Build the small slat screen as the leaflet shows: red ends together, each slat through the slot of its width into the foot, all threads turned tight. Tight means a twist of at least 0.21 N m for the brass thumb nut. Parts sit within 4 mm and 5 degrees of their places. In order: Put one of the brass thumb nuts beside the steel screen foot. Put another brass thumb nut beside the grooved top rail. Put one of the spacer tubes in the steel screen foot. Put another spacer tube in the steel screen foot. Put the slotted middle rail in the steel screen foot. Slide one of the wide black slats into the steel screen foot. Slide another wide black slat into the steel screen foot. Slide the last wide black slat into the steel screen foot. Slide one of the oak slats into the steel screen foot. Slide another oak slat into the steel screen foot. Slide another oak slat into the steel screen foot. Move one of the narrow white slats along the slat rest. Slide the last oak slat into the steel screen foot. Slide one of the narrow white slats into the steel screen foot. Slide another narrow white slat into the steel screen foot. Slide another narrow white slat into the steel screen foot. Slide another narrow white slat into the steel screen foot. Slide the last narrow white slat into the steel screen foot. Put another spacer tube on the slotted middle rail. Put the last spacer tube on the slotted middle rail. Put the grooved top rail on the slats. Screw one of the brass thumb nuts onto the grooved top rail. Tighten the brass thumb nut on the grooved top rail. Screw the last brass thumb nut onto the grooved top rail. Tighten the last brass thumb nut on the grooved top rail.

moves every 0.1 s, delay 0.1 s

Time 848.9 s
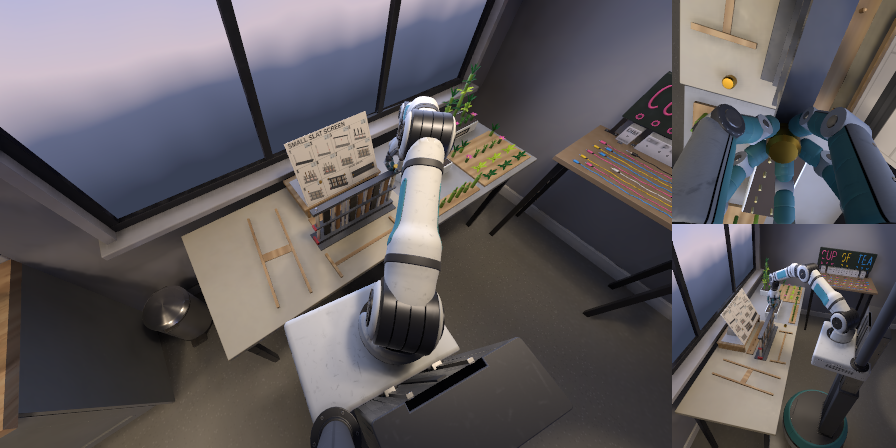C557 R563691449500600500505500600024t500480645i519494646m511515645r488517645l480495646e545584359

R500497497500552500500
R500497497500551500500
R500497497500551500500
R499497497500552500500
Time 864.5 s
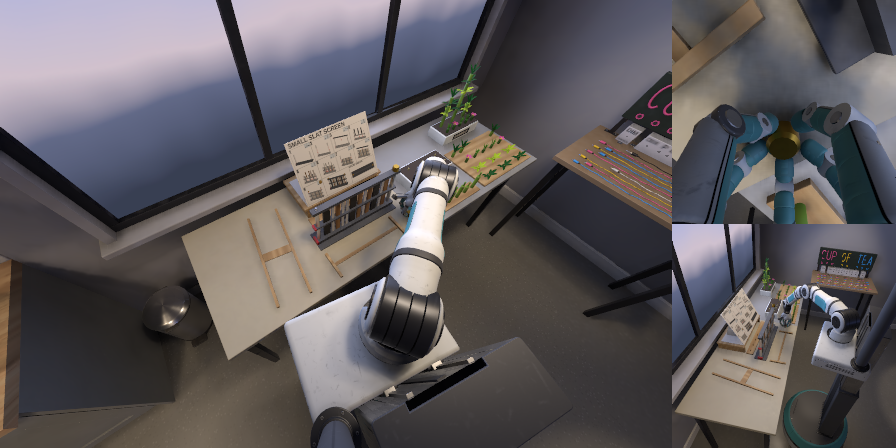C557 R589750433500600500580500560029t500479647i523493646m514519647r487519647l479493647e561620361

R499499499t500504498i497501499m498497498r502496498l504501498
Rt500507496i494502496m496495496r504493495l508502495
Rt500505497i496501497m497497497r503495496l507502496
Rl506501497
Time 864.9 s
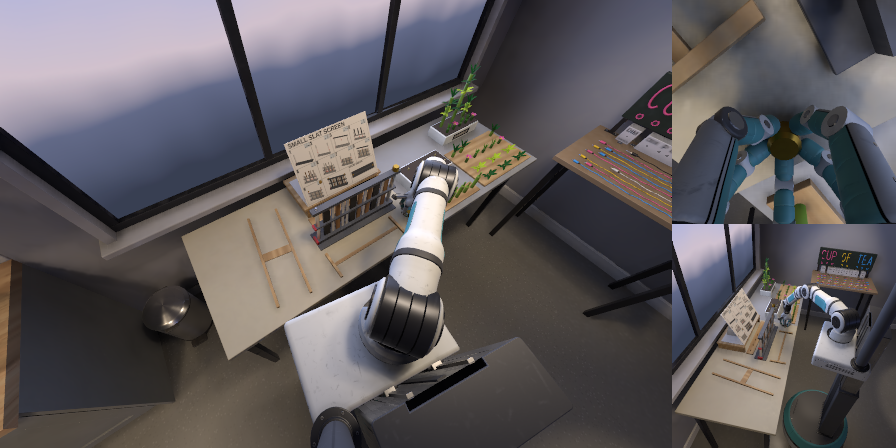C557 R589750433500600500580500560025t500480647i520494646m512517646r488517647l481494647e561620361

Rt500506497i494502497m496495497r504494496l507501496
hold
Rr505493497
hold
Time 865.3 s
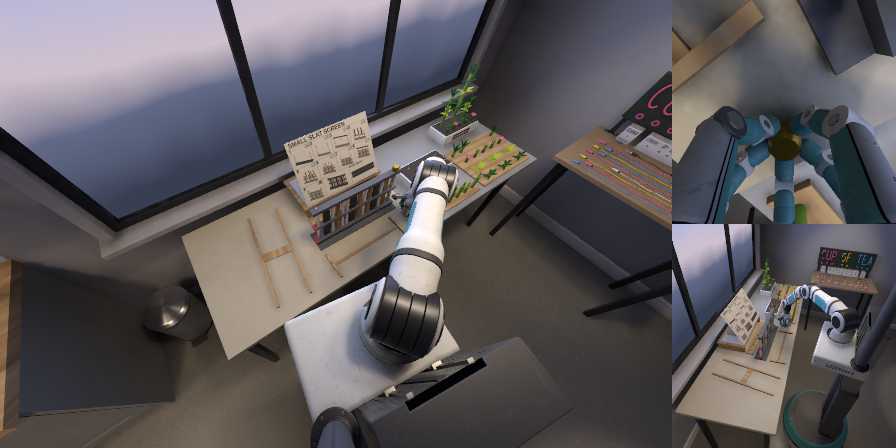C557 R589750433500600500580500560024t500481646i520494646m512517646r488517646l481494646e561620361

R500495499
R500490498
R502485496500498500500
R504481492500496500500
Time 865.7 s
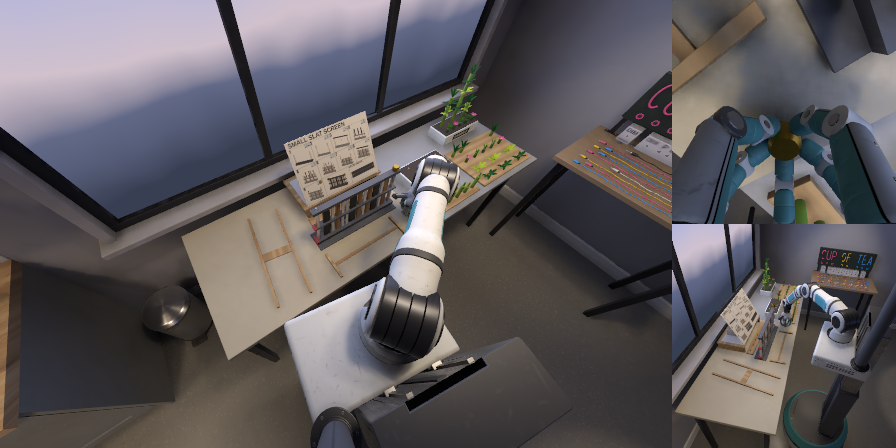C557 R589748433500600500580500560024t500481646i520494646m512517646r488517646l481494646e561618361

R509482483500491500500i493502497m495494497r505493496l508501497
R514484476500486500500t500507497i492502496m495493496r506492495l509502496
R512486473500483500500t500508496i490503495m494492495r506491494l510502495
R505486475500483500500t500509496r507490494l511502495
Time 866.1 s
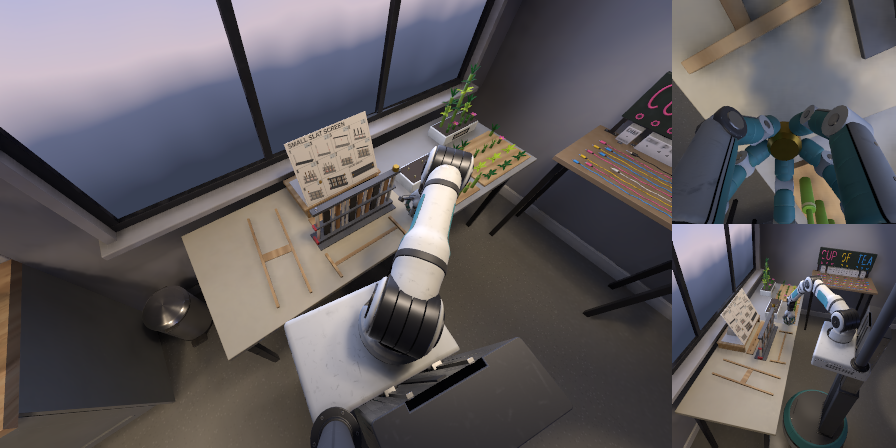C557 R594740425500600500569500572024t500481646i520493646m512516646r488517646l481494646e564607359

R496485478500483500500
R487484482500482500500
R478483486500482500500
R472482488499482500500
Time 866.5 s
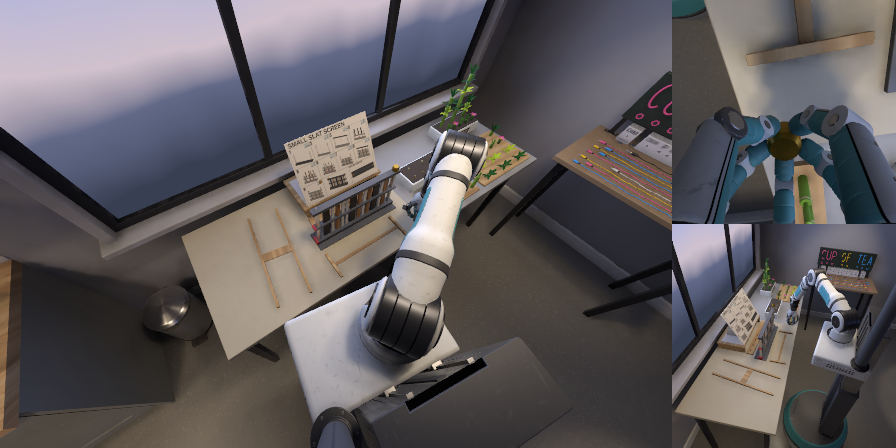C557 R591734416500600500547500588024t500481646i520493645m512516645r488516646l481494646e565595357

R469482489499483500500
R468482490500483500500
R469481490500482500500
R469481490500482500500
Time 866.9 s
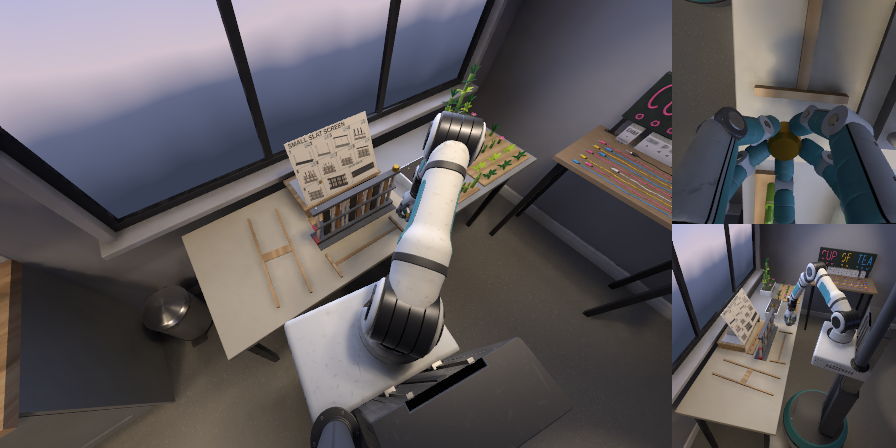C557 R577727412500600500521500598024t500481646i520493645m512516645r488516646l481494646e558583355

R468481489500483500500
R468482489500483500500
R468482490500482500500
R469482490499482501500
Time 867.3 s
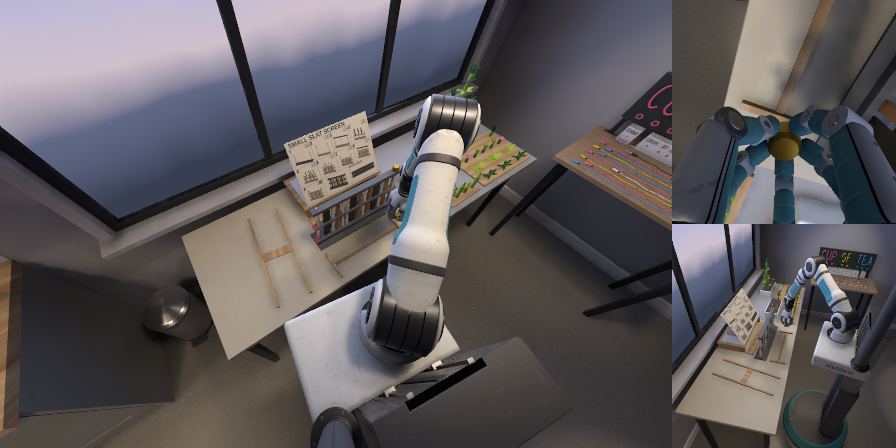C557 R563719407501600500494500600024t500481646i520493645m512516645r488516646l481494646e550573353

R469481490499483501500
R469481489500483500500
R468482489500483500500
R468482490500482501500
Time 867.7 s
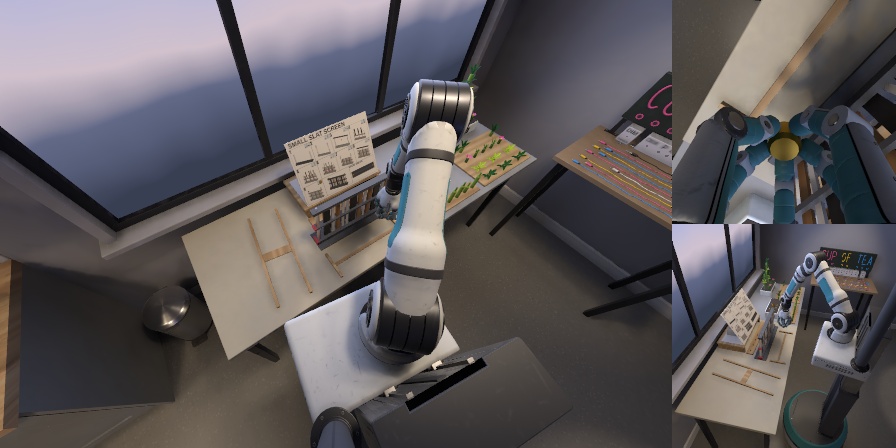C557 R549711403500600500467500594024t500481646i520493645m512516645r488516646l481494646e541564349

R469482490500482501500
R470482490500483500500
R469482490500483500500
R469482490500482500500
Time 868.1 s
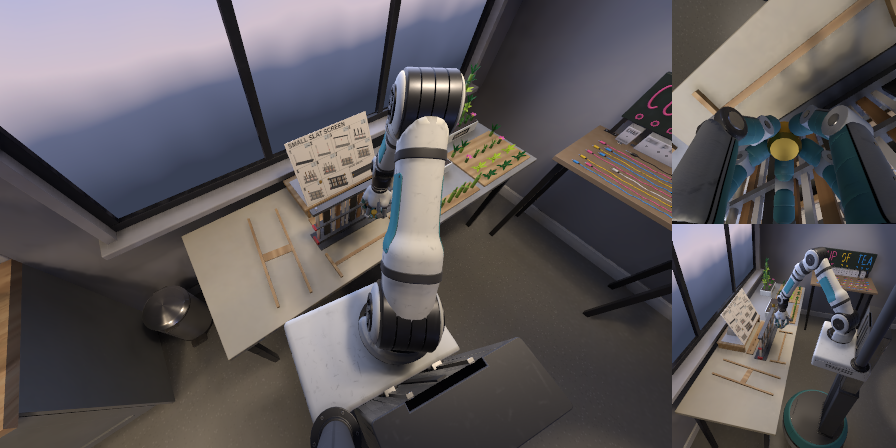C557 R535703399500600500443500582024t500481646i520493645m512516645r488516646l481494646e534557343

R469482490500482500500
R469482490499483501500i490504495m493493496l511501495
R469481490499483501500
R470482489500482500500
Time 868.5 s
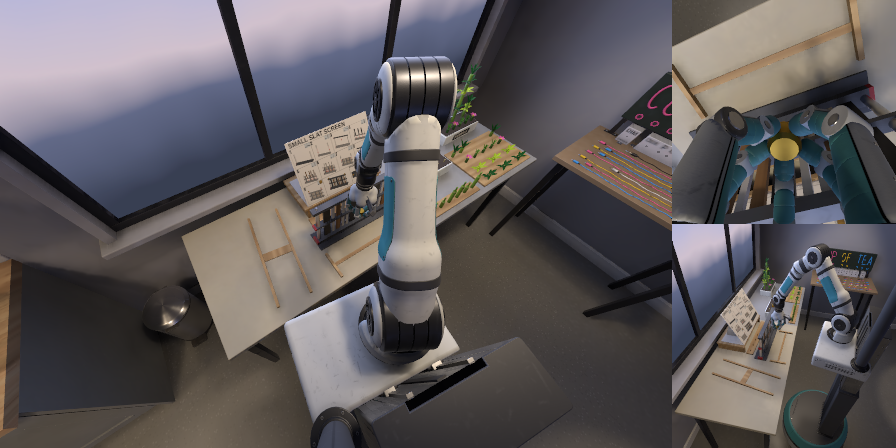C557 R521696395500600500423500563024t500481646i520494645m512516646r488516646l481494646e526551337

R470482490500482500500
R469482490500483501500
R469482490500483501500
R470482490500482500500
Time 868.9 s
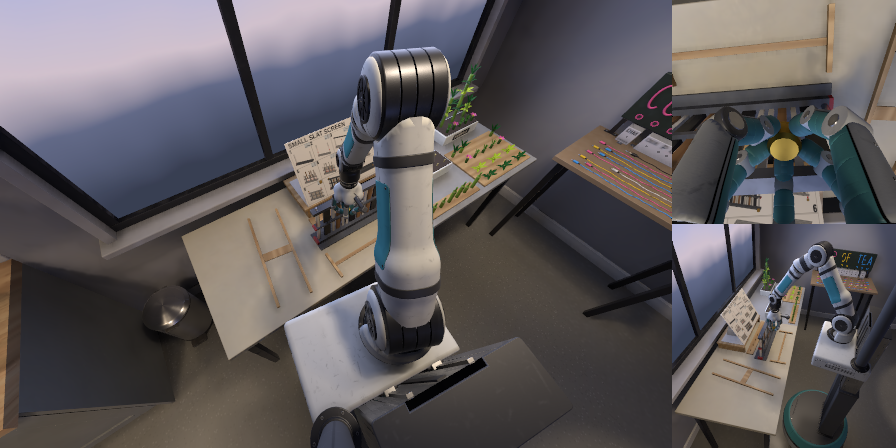C557 R507688391500600500408500540024t500481646i520494645m511516646r488516646l481494646e520545330

R470482490500482500500
R470482491500483501500
R472484494499483501500
R475487499499483500500
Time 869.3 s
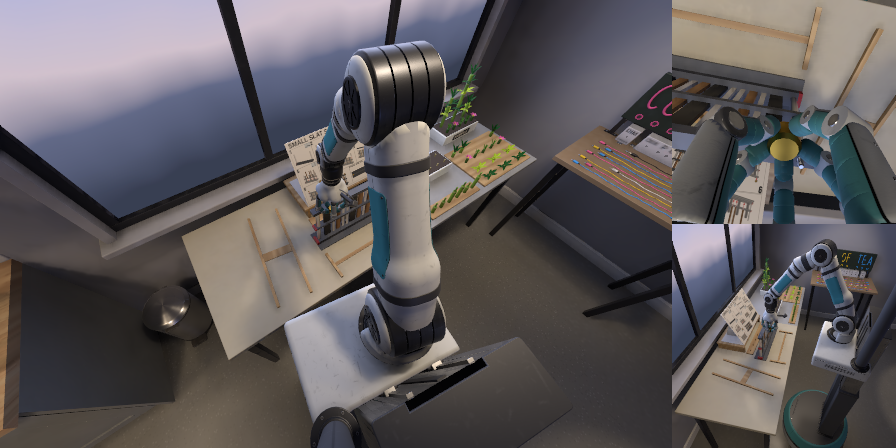C557 R494680387500600500401500513024t500481646i520494645m511516646r488516646l481494646e516542323

R479490504500482500500
R482492508500482501500
R485495512500483501500
R487498515500483500500
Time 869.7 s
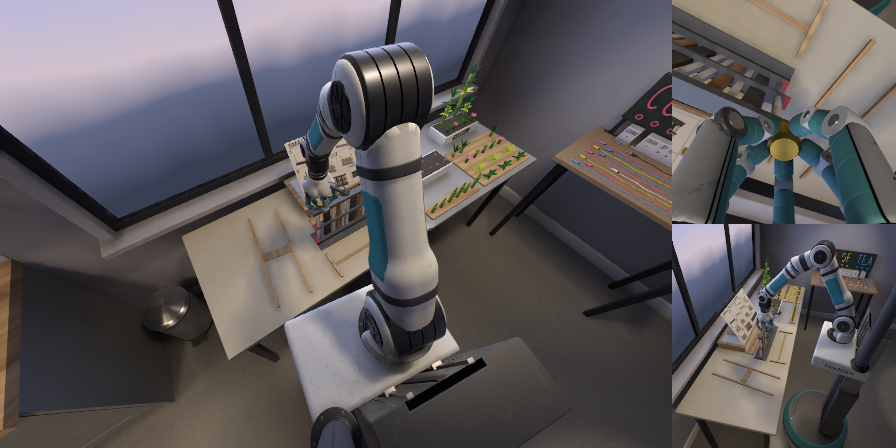C557 R485677389500600500401500489024t500481646i520494645m511516646r488516646l481494646e512542322

R491499514500486500500
R495499510500491501500
R498499504501496501500
R501498501501499500500t500509495i491503495m495493495r507491494
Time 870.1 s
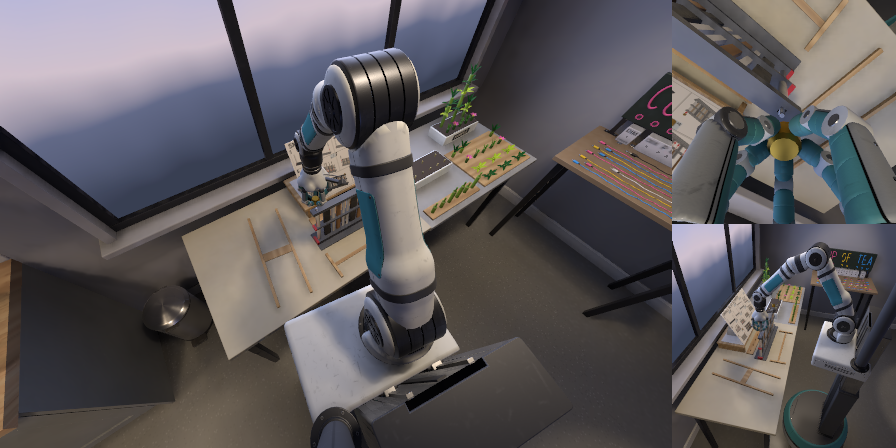C557 R480677395500600500405500468024t500481646i520494645m511516646r488516646l481494646e510545326

hold
hold
hold
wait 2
R502500500
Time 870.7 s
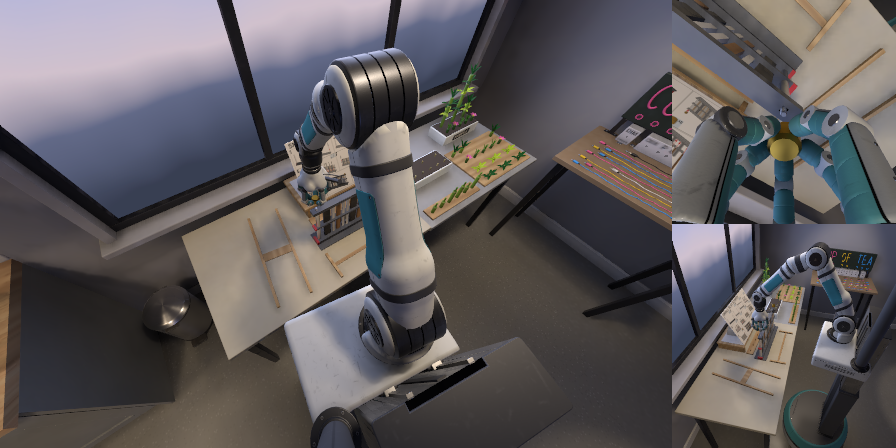C557 R480677395500600500405500468024t500481646i520494645m512516645r488516646l481494646e510545326

hold
hold
hold
R502507499
R502516499
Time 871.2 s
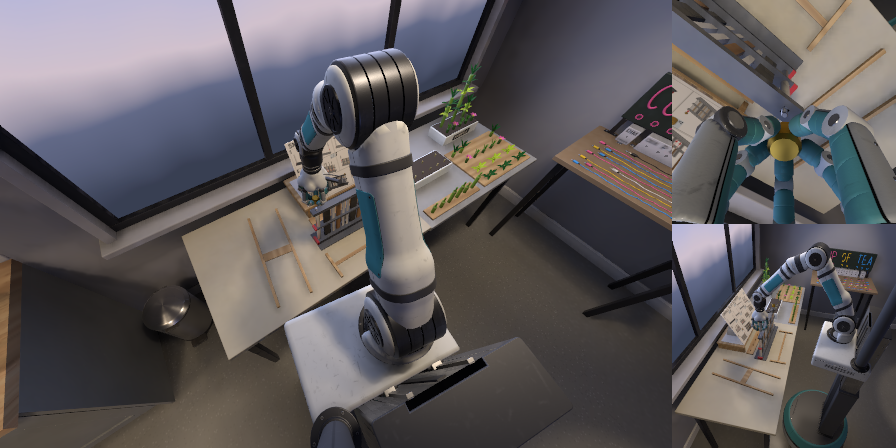C557 R480677395500600500405500468024t500481646i520494645m512516645r488516646l481494646e510545326

R501520500
R501518500
R502514499
R502509499
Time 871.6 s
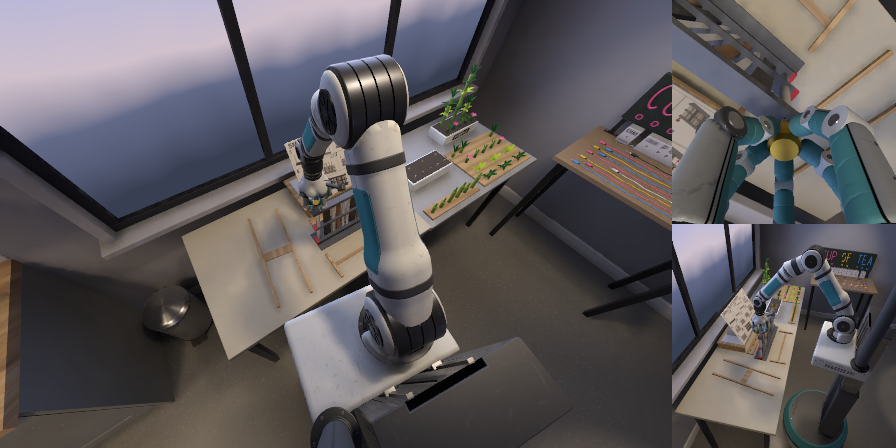C557 R480685395500600500405500468024t500481646i520494645m512516645r488516646l481494646e508548330

R501507499
R501506500i491502496m495493497r508491495l511502495
hold
hold
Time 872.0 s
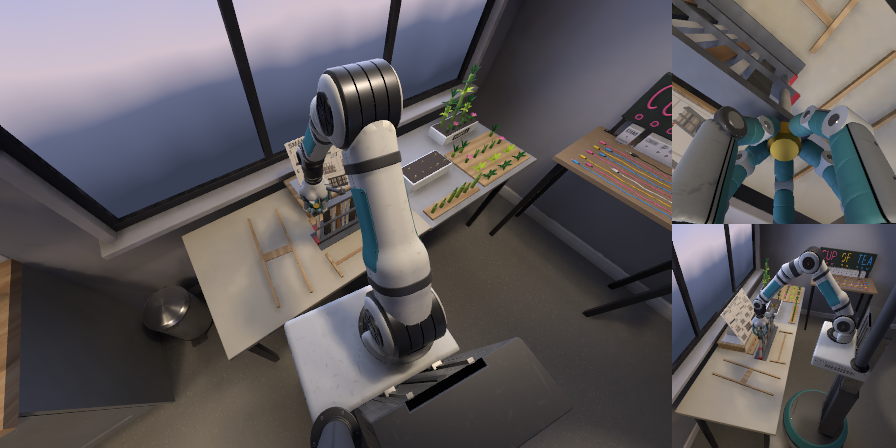C557 R480689395500600500405500468024t500481646i520494645m512516645r488516646l481494646e507550333

hold
R502500499500508500500
R502501499500518500500
R501501499500532500500
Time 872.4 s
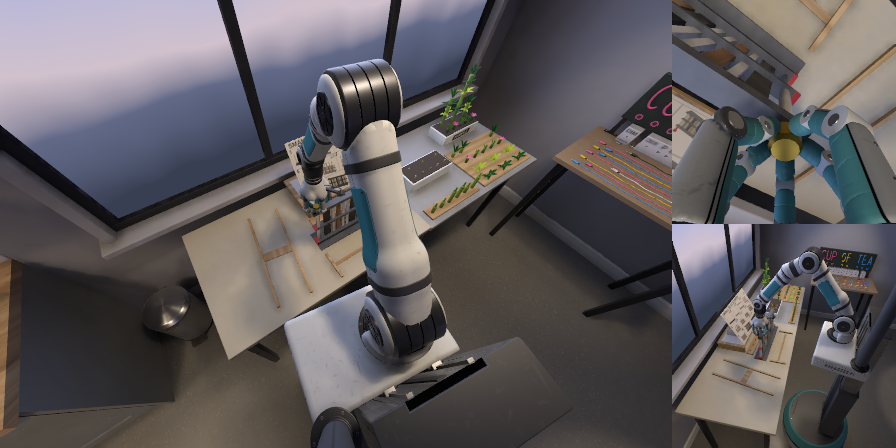C557 R480689395500600500403500476024t500481646i520493645m513516646r489517646l482495646e507550333

R501500499500545500500m493493496r506490494
R502500499500551500500
R501501500500552500500
R501500500500551500500
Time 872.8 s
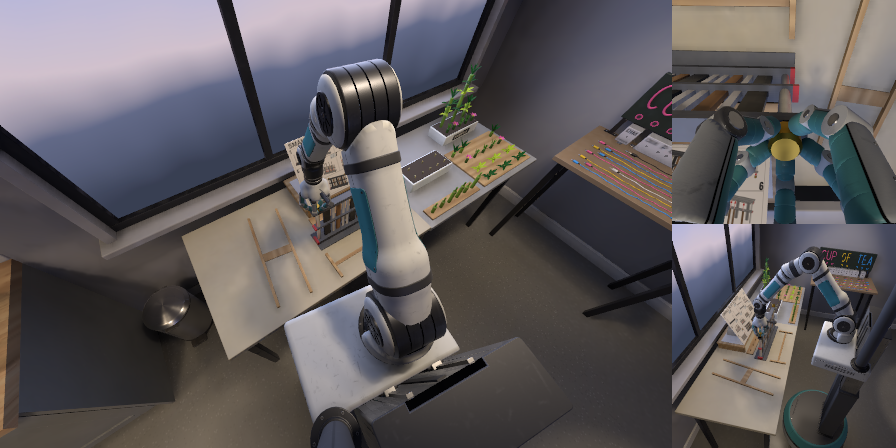C557 R480689395500600500409500542024t500481646i520493646m513516646r489517646l482495646e507550333

R501500500500551501500i490504495r506490494l511500495
R501500500500552501500
R501500500500552500500
R501500500500551500500
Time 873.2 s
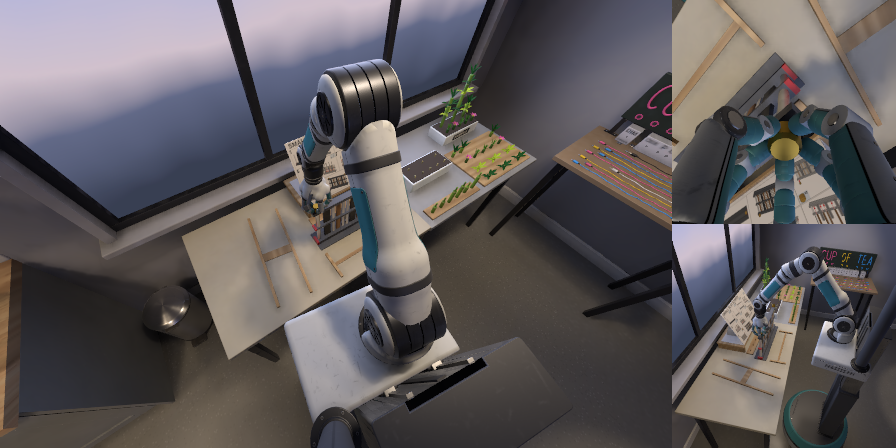C557 R480689395500600500466500594023t500481646i520493646m512516646r489516646l482494646e507550333

R501500500500551500500
R502500500500551500500
R502500500500551500500
R501500500501552500500t500509496i491505496m493494496
